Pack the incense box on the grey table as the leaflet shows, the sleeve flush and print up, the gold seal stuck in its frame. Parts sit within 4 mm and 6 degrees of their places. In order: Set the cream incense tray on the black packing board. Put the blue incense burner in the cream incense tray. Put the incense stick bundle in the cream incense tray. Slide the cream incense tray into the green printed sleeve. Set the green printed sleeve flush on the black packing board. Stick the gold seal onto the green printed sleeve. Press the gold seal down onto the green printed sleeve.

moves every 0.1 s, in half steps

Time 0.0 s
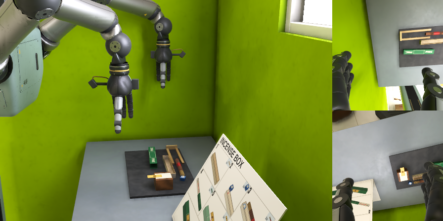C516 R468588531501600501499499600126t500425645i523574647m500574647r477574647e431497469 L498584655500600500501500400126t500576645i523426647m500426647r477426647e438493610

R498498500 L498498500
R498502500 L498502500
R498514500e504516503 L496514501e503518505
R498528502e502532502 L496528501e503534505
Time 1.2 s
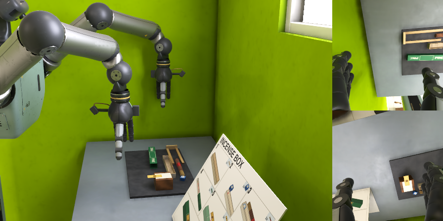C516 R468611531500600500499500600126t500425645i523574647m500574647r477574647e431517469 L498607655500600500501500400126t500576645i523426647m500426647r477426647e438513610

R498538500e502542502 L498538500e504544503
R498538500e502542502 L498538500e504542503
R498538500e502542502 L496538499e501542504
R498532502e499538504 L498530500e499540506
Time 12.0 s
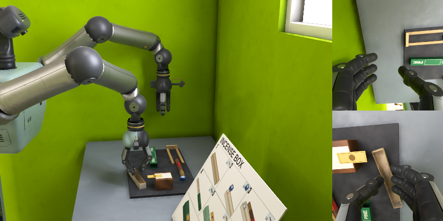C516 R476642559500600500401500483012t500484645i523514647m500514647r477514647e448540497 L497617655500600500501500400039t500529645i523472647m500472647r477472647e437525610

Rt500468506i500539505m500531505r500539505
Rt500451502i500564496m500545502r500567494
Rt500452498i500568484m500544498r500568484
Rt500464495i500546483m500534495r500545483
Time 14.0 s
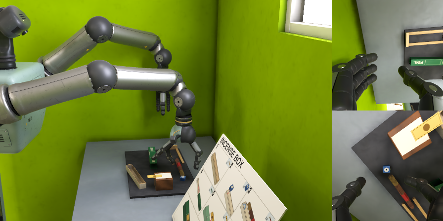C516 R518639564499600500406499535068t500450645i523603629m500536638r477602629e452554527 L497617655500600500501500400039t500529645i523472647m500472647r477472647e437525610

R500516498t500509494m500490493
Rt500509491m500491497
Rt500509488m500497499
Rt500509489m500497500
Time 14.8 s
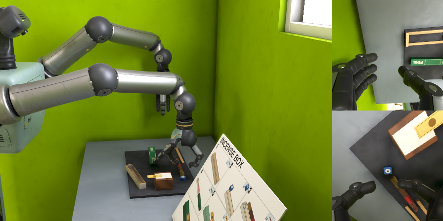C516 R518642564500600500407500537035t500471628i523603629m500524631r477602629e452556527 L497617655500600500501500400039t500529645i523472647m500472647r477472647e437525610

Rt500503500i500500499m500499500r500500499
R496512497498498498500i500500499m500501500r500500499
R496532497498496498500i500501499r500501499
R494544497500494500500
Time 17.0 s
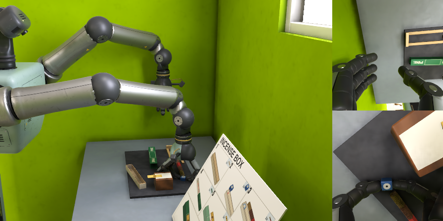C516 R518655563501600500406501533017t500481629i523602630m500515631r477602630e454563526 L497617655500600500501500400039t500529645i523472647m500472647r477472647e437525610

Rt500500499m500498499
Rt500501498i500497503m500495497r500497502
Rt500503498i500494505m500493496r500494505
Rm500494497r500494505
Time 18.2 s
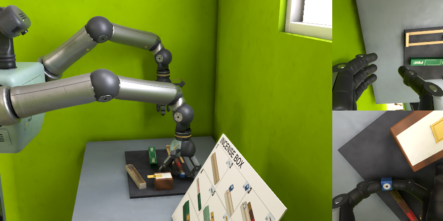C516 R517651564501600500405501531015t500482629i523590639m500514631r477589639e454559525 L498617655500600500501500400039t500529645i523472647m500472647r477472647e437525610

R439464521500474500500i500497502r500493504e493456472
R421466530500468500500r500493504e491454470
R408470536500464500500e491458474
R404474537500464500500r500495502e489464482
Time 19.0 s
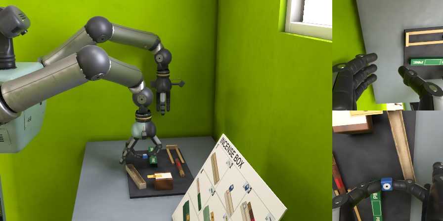C516 R482640578502600500401502484015t500482629i523587641m500514631r477578645e449541516 L497617655500600500501500400039t500529645i523472647m500472647r477472647e437525610

R423494531500470502500
R434502526500472502500
R459514515500482500500
R483526505500492500500
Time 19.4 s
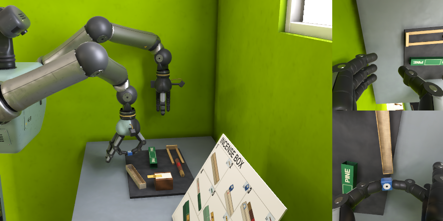C516 R467640585501600500407501463015t500482629i523587641m500514631r477578645e448540518 L497617655500600500501500400039t500529645i523472647m500472647r477472647e437525610

R496522499
hold
hold
R498498498
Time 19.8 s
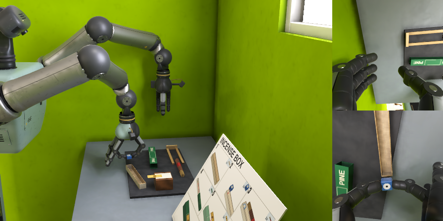C516 R466643585501600500408501461015t500482629i523587641m500514631r477578645e449541519 L497617655500600500501500400039t500529645i523472647m500472647r477472647e437525610

hold
R501506496
R502514490502502500500
R502518488
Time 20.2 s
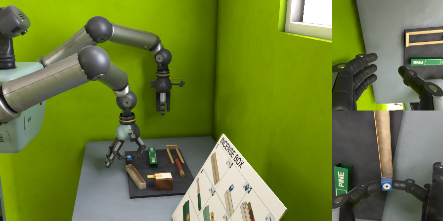C516 R467645584501600500408501461015t500482629i523587641m500514631r477578645e449542518 L497617655500600500501500400039t500529645i523472647m500472647r477472647e437525610

R503518486500502500500
R502518490
R499518496
R498512500
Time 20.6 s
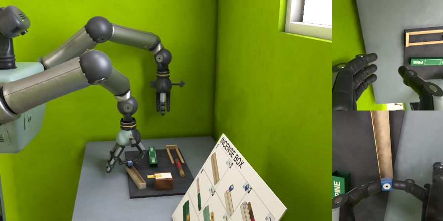C516 R467649583501600500407501462015t500482629i523587641m500514631r477578645e451545517 L497617655500600500501500400039t500529645i523472647m500472647r477472647e437525610

hold
hold
Rm500495497r500499500
Rt500501499m500497499
Rt500499500m500500501r500501500
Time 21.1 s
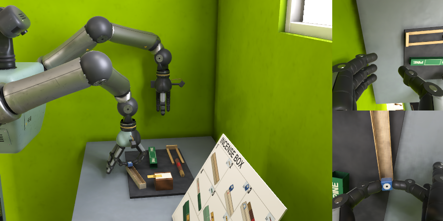C516 R467650583501600500407501462015t500481629i523587641m500514631r477577645e451545517 L497617655500600500501500400039t500529645i523472647m500472647r477472647e437525610

Rm500501500r500501500
Rt500499500
Rt500499500m500501499
Rt500498500m500502499
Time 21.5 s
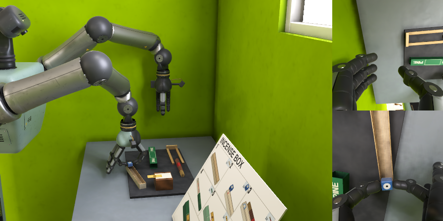C516 R467650583501600500407501462018t500480629i523587641m500516631r477578645e451545517 L497617655500600500501500400039t500529645i523472647m500472647r477472647e437525610

Rt500495500i500503498m500506499r500504498
Ri500508494m500505500r500513493
Rt500498500r500514492
Ri500509493r500513492
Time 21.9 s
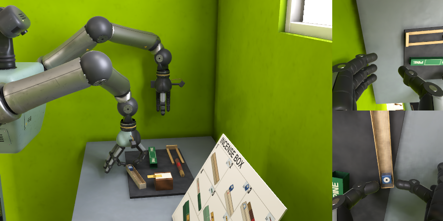C516 R467650583501600500407501462026t500477629i523592637m500521631r477588640e451545517 L497617655500600500501500400039t500529645i523472647m500472647r477472647e437525610

Ri500509493r500512491
Ri500508494r500510492
Rr500507494
Ri500502498r500504497
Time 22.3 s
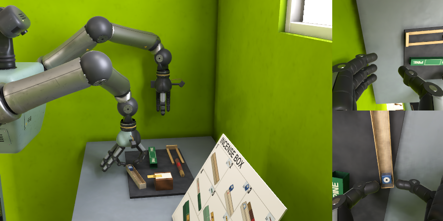C516 R467650583501600500407501462026t500477629i523602630m500521631r477601630e451545517 L497617655500600500501500400039t500529645i523472647m500472647r477472647e437525610

hold
R498484498i500502498
R498464498i500503497e490476498
R498462498500512500500
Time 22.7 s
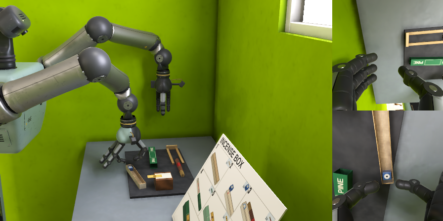C516 R468645583501600500407501463026t500477629i523600631m500521631r477602629e450543517 L497617655500600500501500400039t500529645i523472647m500472647r477472647e437525610

R500476498500528500500
R506490499500536500500
R511492498500538500500
R511492498500536500500
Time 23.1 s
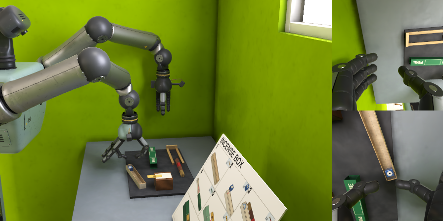C516 R469643583501600500401501490026t500477629i523600631m500521631r477602629e450543516 L498617655500600500501500400039t500529645i523472647m500472647r477472647e437525610

R513492496500538500500
R515492497500538500500
R517492495500538500500
R517492495500538500500
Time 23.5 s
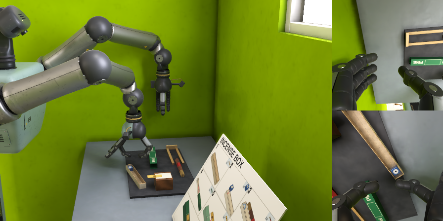C516 R473641582500600500402500518026t500477629i523600631m500521631r477602629e451545515 L497617655500600500501500400039t500529645i523472647m500472647r477472647e437525610

R517492495500538498500
R517494497498536498500
R519494497498536500500e498498512
R519494497500538500500e494486513
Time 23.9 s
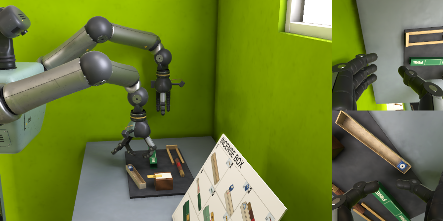C516 R478640581501600499411501546026t500477629i523600631m500521631r477602629e451545516 L497617655500600500501500400039t500529645i523472647m500472647r477472647e437525610

R521492496500538500500e496492509
R521494496500538500500e501504506
R520496493500538498500
R519494495500536498500
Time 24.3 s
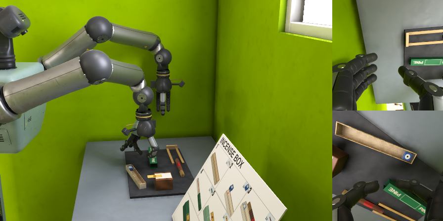C516 R482639581501600499428501569026t500477629i523600631m500521631r477602629e450545517 L497617655500600500501500400039t500529645i523472647m500472647r477472647e437525610

R521494496500538500500e498498512
R521494496500538500500e495492515
R521494496500536498500
R521496496500538500500
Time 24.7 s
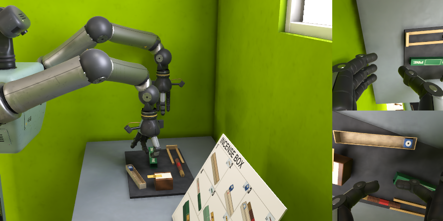C516 R488638580500600499451501587026t500477629i523600631m500521631r477602629e450544519 L497617655500600500501500400039t500529645i523472647m500472647r477472647e437525610

R521496496500538500500
R521496496500538500500e497498516
R521494496500538498500e497496518
R521494496500536498500e501506514
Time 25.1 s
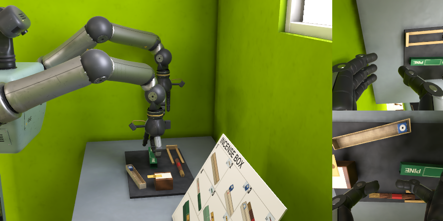C516 R493638580500600499478501598026t500477629i523600631m500521631r477602629e450545521 L497617655500600500501500400039t500529645i523472647m500472647r477472647e437525610

R521496494500536500500
R523496494500538500500
R521496496500538500500e498506520
R521496496500536498500e496500520
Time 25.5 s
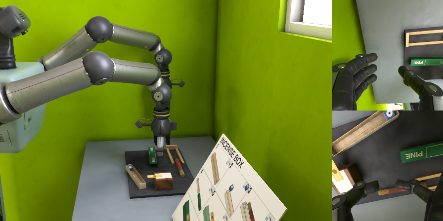C516 R498637579499600499506501600026t500477629i523600631m500521631r477602629e450547524 L498617655500600500501500400039t500529645i523472647m500472647r477472647e437525610

R521494496500536498500
R519496495500538500500
R519498495500538500500
R521498496500538500500e498512520
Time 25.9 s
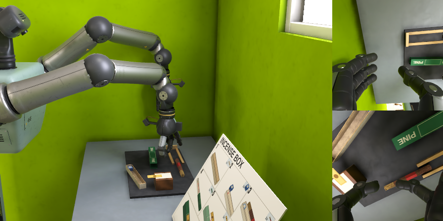C516 R503637578499600500535501594026t500477629i523600631m500521631r477602629e450549527 L497617655500600500501500400039t500529645i523472647m500472647r477472647e437525610

R521498496498538500500e495510526
R521496496498536498500e497512526
R519498495500536498500
R520500493500538500500
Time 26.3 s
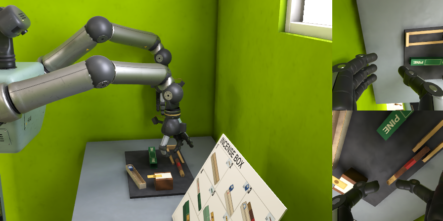C516 R508637578499600499557501582026t500477629i523600631m500521631r477602629e450551531 L497617655500600500501500400039t500529645i523472647m500472647r477472647e437525610

R518500493500538500500e497518528
R517500497500538498500e496512524
R517496495500538498500e495514528
R515500495500536500500e495518530
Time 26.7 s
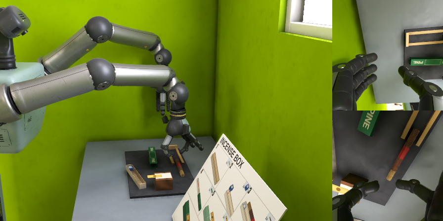C516 R513637577499600500580501560026t500477629i523600631m500521631r477602629e449553536 L497617655500600500501500400039t500529645i523472647m500472647r477472647e437525610

R515500495500536500500e495518530
R513502496500538498500e495518528
R511502496500538498500e499522518
R505502495500526500500e497514516
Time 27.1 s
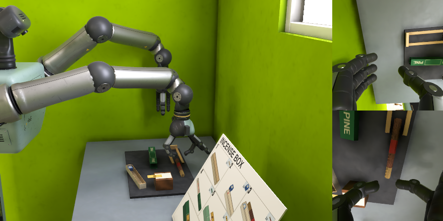C516 R516637577499600500594501535026t500477629i523600631m500521631r477602629e448557541 L497617655500600500501500400039t500529645i523472647m500472647r477472647e437525610

R501500496500510500500
R496498497
hold
hold
hold
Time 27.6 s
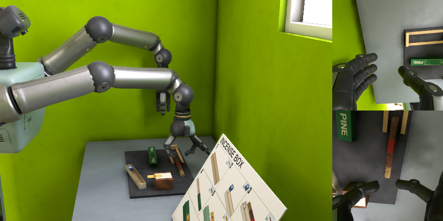C516 R517637576499600500594501533026t500477629i523600631m500521631r477602629e448556541 L497617655500600500501500400039t500529645i523472647m500472647r477472647e437525610

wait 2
R495500495
hold
R494498497
hold
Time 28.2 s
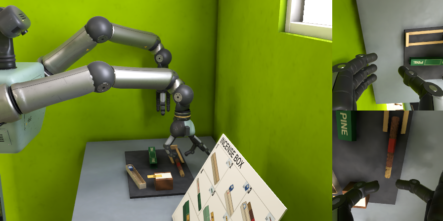C516 R516638576499600500594501534026t500477629i523600631m500521631r477602629e448556541 L497617655500600500501500400039t500529645i523472647m500472647r477472647e437525610

R496498497500506500500
R501502496500520500500e501512506
R503508496500528498500
R499518496500524500500
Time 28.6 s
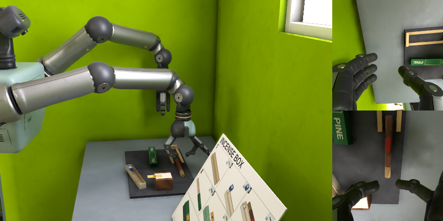C516 R517638576499600500598501522026t500477629i523600631m500521631r477602629e449557541 L497617655500600500501500400039t500529645i523472647m500472647r477472647e437525610

R496522497500514500500
R496512497
hold
hold
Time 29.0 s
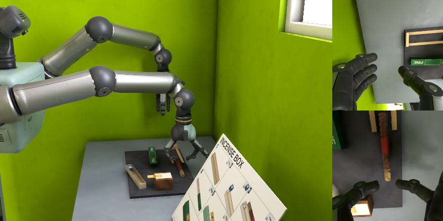C516 R517642576499600500599501515026t500477629i523600631m500521631r477602629e449560542 L497617655500600500501500400039t500529645i523472647m500472647r477472647e437525610

hold
hold
R498520491
R496542487
R497552485
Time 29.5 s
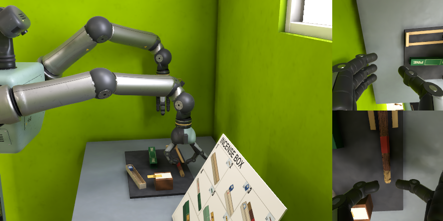C516 R517646575499600500599501516026t500477629i523600631m500521631r477602629e450562540 L497617655500600500501500400039t500529645i523472647m500472647r477472647e437525610

R499550486
R498540491
R496528497
R494514497
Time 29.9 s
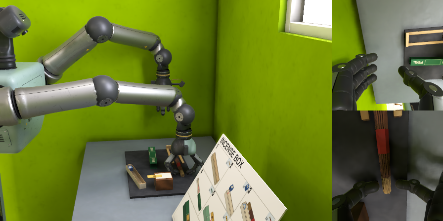C516 R518655574499600500599501515026t500477629i523600631m500521631r477602629e451568539 L497617655500600500501500400039t500529645i523472647m500472647r477472647e437525610

R494504497
Rm500501501
hold
Rt500502500i500502498m500499501
Rt500505500m500496501
hold
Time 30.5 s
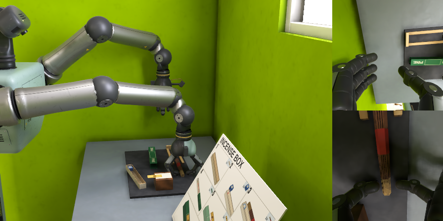C516 R518656574499600500599501515025t500478629i523600632m500521630r477602629e451568539 L497617655500600500501500400039t500529645i523472647m500472647r477472647e437525610

Rm500496501
Rt500503501m500496501
Rm500496501
Rt500503500m500496500
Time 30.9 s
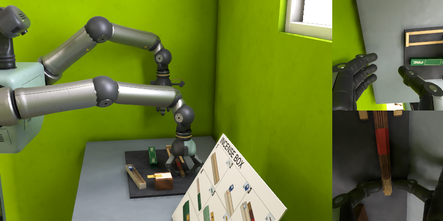C516 R518656574499600500599501515017t500482629i523599632m500517630r477602629e451568539 L497617655500600500501500400039t500529645i523472647m500472647r477472647e437525610

Rt500503500m500495500
Rt500504500m500495500
Rt500500499m500499500
Rt500502498i500501499m500495497r500498502
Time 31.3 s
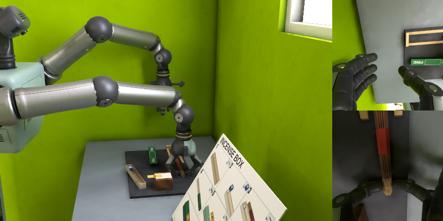C516 R518656574499600500599501515013t500483629i523599632m500514631r477602629e451568539 L497617655500600500501500400039t500529645i523472647m500472647r477472647e437525610

Rt500505496i500498502m500490494r500494505
Rt500506496i500495504m500489494
Rt500507497i500494505m500490496r500494505
Ri500494505r500494505
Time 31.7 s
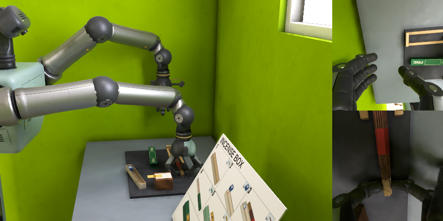C516 R518656574499600500599501515011t500484628i523594636m500512629r477596635e451568539 L497617655500600500501500400039t500529645i523472647m500472647r477472647e437525610

Ri500494504r500494505
Rr500494504
R496498497
R494486497r500497502
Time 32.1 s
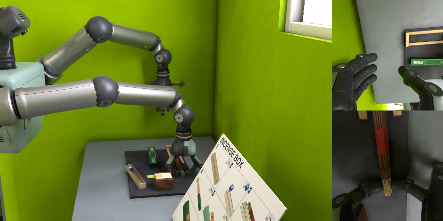C516 R518656574500600500599500515011t500484628i523589640m500512629r477591639e451568539 L497617655500600500501500400039t500529645i523472647m500472647r477472647e437525610

R492470497t500508496m500489495r500495503
R492456497500498500500
R491450496500492500500e497466495
R489460496500480502500r500497502
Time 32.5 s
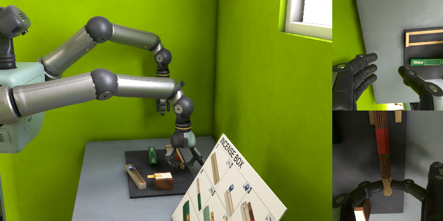C516 R517646574499600500598501520010t500484628i523585643m500512629r477586642e451561537 L497617655500600500501500400039t500529645i523472647m500472647r477472647e437525610

R487476495502468502500
R484486499502464500500
R486486497502464500500
R484488499502464500500
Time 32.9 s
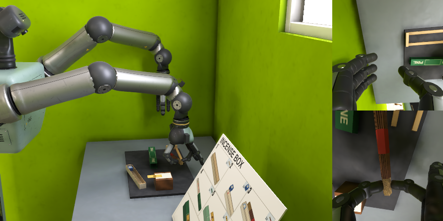C516 R515643574499600500589501546010t500484628i523585643m500512629r477584643e451556534 L497617655500600500501500400039t500529645i523472647m500472647r477472647e437525610

R482488499502462500500r500501499
R482486499502462500500
R484486497500464500500e499492494
R482488499500464500500r500498501e501500492
